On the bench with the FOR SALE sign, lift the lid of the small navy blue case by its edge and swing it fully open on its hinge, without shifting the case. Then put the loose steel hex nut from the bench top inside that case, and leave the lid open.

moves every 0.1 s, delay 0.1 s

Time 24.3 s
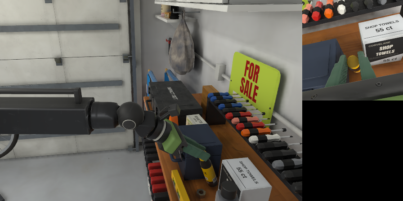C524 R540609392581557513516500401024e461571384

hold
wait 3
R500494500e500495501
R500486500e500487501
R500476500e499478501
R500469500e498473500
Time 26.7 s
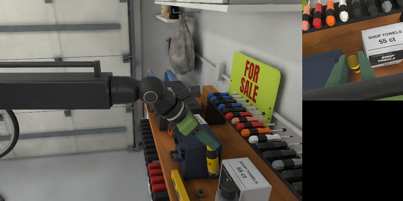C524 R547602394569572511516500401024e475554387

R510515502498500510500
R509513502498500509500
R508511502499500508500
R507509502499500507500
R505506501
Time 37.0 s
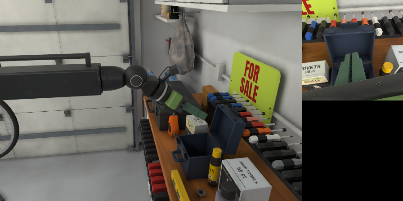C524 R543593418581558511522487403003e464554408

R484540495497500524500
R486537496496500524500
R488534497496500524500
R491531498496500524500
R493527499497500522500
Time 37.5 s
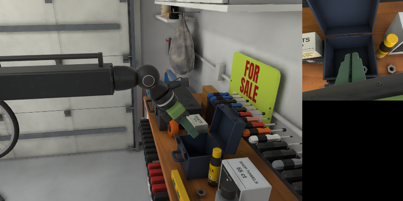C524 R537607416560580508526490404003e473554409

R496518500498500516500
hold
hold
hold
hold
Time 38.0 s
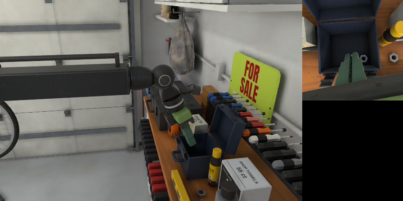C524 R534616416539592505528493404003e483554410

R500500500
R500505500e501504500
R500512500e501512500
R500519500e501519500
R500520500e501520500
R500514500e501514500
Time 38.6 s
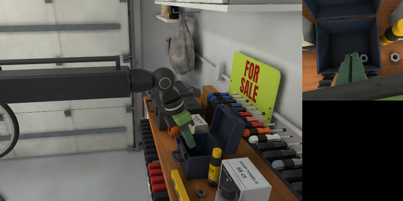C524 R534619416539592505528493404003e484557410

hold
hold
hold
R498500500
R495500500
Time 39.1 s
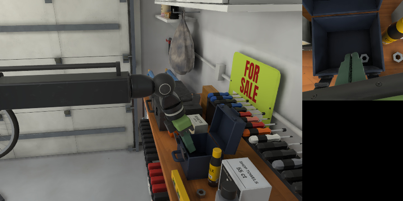C524 R534622416539592505528493404003e484561410

R493499500
R493499499500500499500
R493498499
R493498499500500498500
R494499500
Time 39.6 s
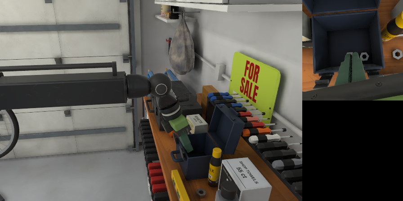C524 R532622416540592505528493404003e481561410

hold
R498500500
hold
R500500500
hold
R503497500501500498500
R508493500502500494500
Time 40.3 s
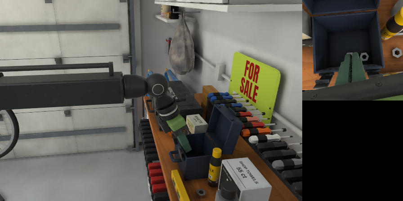C524 R531622415541591505528493404003e479561409

R511487499504501489500
R511481496505502484500
R510476492507503482500
R508473490509504481500
R506476490509504484500
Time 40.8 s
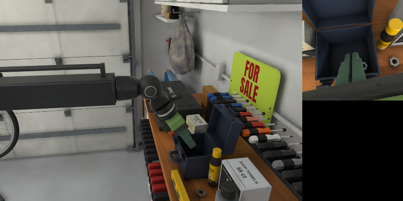C524 R534617414554584509525494403003e473561406

R504484494
R502492497
hold
R500499500500500499500
R500499500
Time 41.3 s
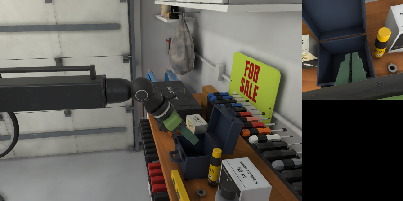C524 R536610412566574513521498402003e467561401

R500499497500500500539
R502499479501501499500
R503498457502502499500
R505497441
R505499436
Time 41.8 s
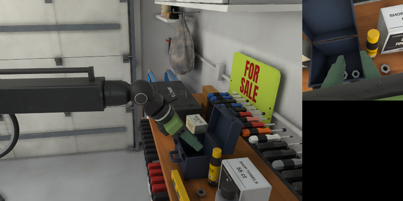C524 R537610404566574513520499402041e467561396

R504508445499500505500
R503518457498500512500
R502526474496500518500
R501528487496500520500
R500520496497500515500
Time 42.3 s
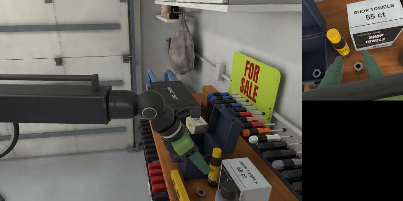C524 R538615385556582512520500402042e474561379

R499511499498500509500
hold
hold
hold
hold
hold
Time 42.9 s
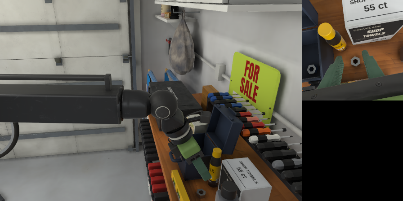C524 R538619384547588510520500402042e481561379

R500502500
R500508500e500508501
R500517500e500517501
R500526500e502524501
R500533501e504528501
R500535501e504529502
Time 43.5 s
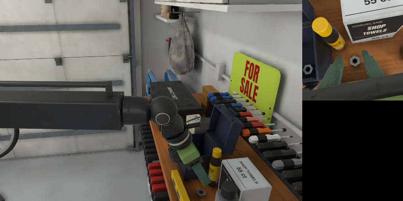C524 R538624384547588510520500402042e481565379

R500535501e504529501
R500534500e502529501
R500531500e499529500
R500525500e496527499
hold
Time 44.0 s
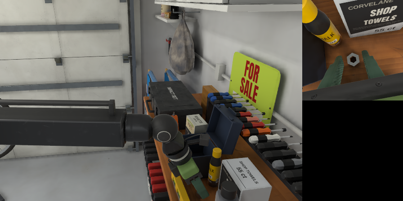C524 R538638384546588509520500402042e482577379

hold
hold
hold
R500500500500500500460
R500500500500500500460
R500500500500500500465
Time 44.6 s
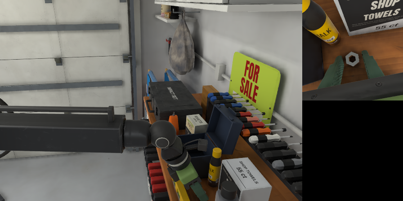C524 R538641384547588510520500402035e481582379

hold
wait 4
R500498500
R500493500e499494501
R500485500e499486501
R500476501e498478501
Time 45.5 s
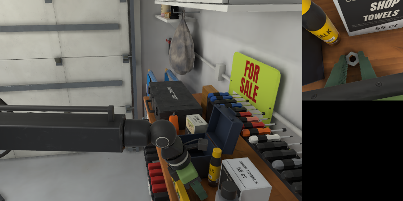C524 R538640384547588510520500402025e481581379

R500468501e496473500
R500464501e494471500
R500464500e495471500
R500465500e497471500
R500466500e498471500
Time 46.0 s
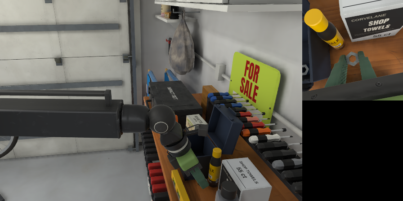C524 R538628384549587510520500402025e480571379

R500466500e498471500
R500466500e499471500
R500466500e499471500
R500470500e501471501
R500476500e504474502
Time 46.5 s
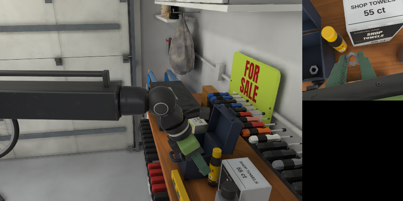C524 R538615384549587510520500402025e480558379

R500485500
hold
hold
hold
R496500521
R494501542499499502500
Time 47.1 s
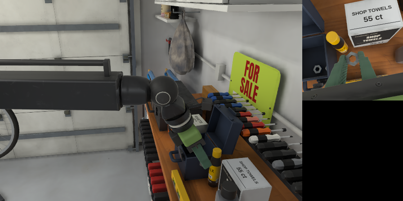C524 R538610384547587510520500402025e481552379

R493502559499498502500
R496503563499497503500
R503504559499496503500
R511504554499496504500
R517504548498495504500
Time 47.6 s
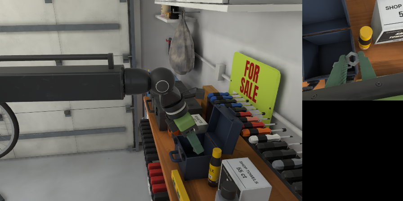C524 R537611404545589510522499403025e482552397

R519503540498496504500
R514502525
R508500513
R502500504500499500500
hold
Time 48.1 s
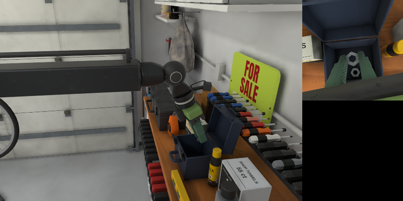C524 R543612419540591510527498404025e491551410

hold
hold
R500502500
R500507500e499508500
R500516500e499516500
R500525500e501523500
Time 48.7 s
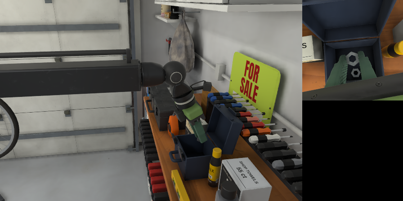C524 R543613419540591510528498404025e491552410

R500532500e503528501
R500535500e503529501
R500534501e502529501
R500534501e501529501
R500534501e500529501
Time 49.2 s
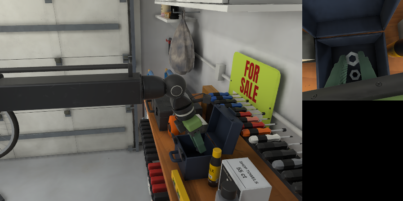C524 R543624419539592510528498404025e492563410

R500534500e500529500
R500532500e500529500
R500527500e496529499
R500519500e496521499
R500509500
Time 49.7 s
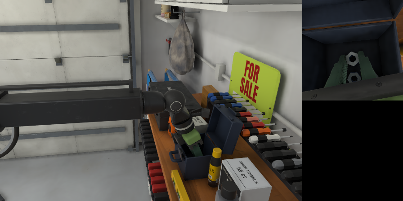C524 R543636419539592510528498404025e492575410

hold
hold
hold
R500500500500500500517
hold
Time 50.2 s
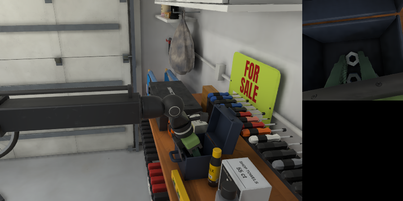C524 R543639419540591510528498404025e491578410

hold
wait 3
R500499500
R500496500e500496500
R500489500e500489500
R500481501e500481500
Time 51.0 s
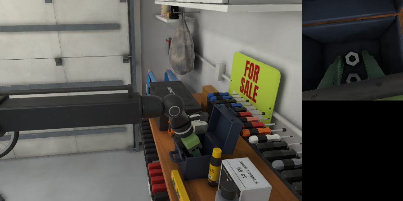C524 R543639419540591510528498404042e491578410

R500473501e499475500
R500466501e496472500
R500464500e495471499
R500464500e496471499
R500466500e498471499
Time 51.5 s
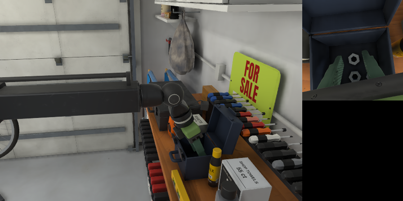C524 R543627419542590510528498404042e490568410

R500466500e499471500
R500466500e499471500
R500466500e500471500
R500467500e500471500
R500466500e500471500
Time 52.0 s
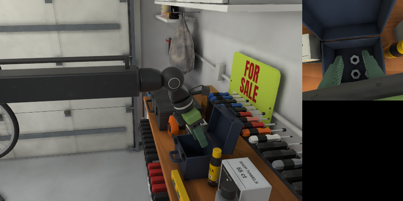C524 R543616419542590511528498404042e490556409

R500468500e501471501
R500473500e504472501
R500481501e504480501
hold
hold
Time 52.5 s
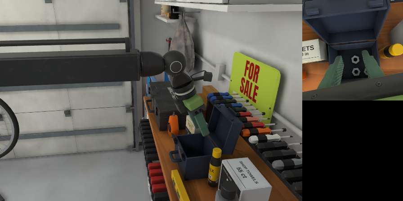C524 R543605419540591510528498404042e491544410

R500500500
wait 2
R480497497501501497538
R460494494502501495500
R444491492502501493500
R439490491503501492500
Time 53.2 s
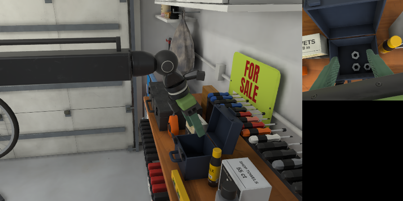C524 R536603418543589511527499404068e485543409

R439491492503501492500
R439491491503501493500
R438491492502501493500
R441492492502502494500
R458494495
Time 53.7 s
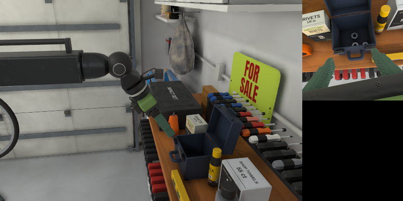C524 R510599414553584513525499403080e453543404

R478497497501501498500
hold
hold
hold
hold
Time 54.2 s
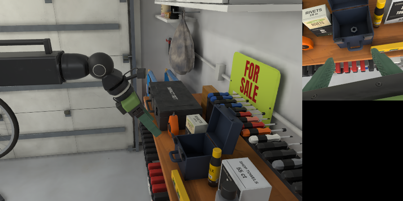C524 R502598413556582514524500403080e440543402

hold
hold
hold
hold
hold
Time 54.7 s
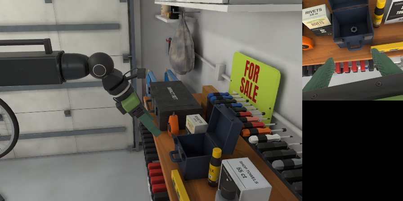C524 R502598413556582514524500403080e440543402

hold
hold
hold
hold
hold
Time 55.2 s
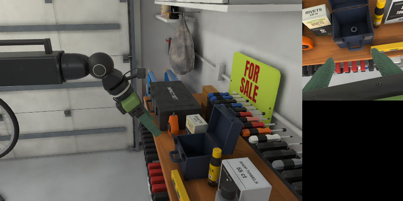C524 R502598413556582514524500403080e440543402

done
